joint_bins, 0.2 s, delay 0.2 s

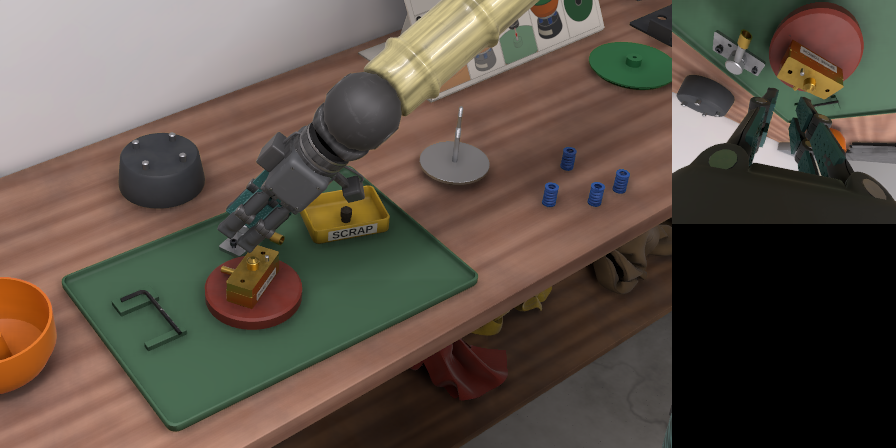R joints 120 24 59 114 -109 -45 71, 747 83 108, 52 30 -80, -50 87 1, 27. Torso joints 572. Camera -3 807 957, 50 -59 -63, -75 -66 3

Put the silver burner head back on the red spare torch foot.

125 135 123 121 134 139 105 104 128
